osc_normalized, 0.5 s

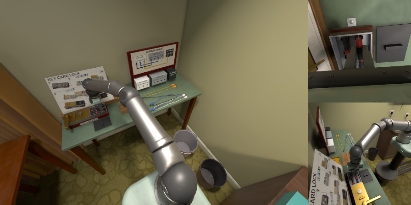R 725 197 857, 1 0 -100, -100 1 -1, 12. Camera 4 112 1531, 62 -32 -72, -47 -88 0

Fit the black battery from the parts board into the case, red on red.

[0.002, 0.003, -0.129, 0.000, 0.001, 0.017, 1.00]
